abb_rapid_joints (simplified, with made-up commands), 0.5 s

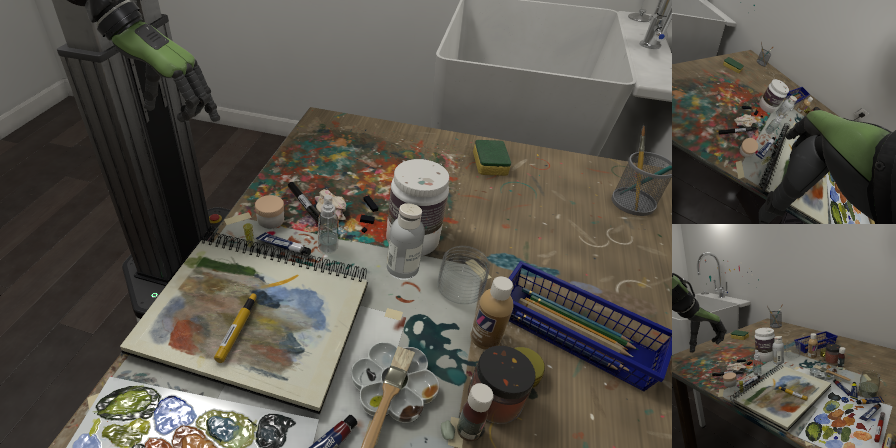R joints -53 64 125 -35 64, 271 -337 1003, 0 0 -100, 100 0 0, 81, tips 15 -12 123, 18 106 124, 4 63 111, -12 65 115. Torso joints 933. Camera 736 -957 1405, -23 71 -66, 95 32 1
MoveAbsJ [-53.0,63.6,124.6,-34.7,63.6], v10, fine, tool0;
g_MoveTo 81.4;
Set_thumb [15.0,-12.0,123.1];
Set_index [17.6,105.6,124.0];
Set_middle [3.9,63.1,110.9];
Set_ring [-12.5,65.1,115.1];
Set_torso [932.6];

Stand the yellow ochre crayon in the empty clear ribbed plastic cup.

MoveAbsJ [-53.0,63.7,124.6,-34.6,63.7], v10, fine, tool0;
g_MoveTo 70.0;
Set_thumb [14.9,-12.0,123.1];
Set_index [15.5,102.2,124.9];
Set_middle [5.9,43.4,73.9];
Set_ring [-10.2,39.8,66.6];
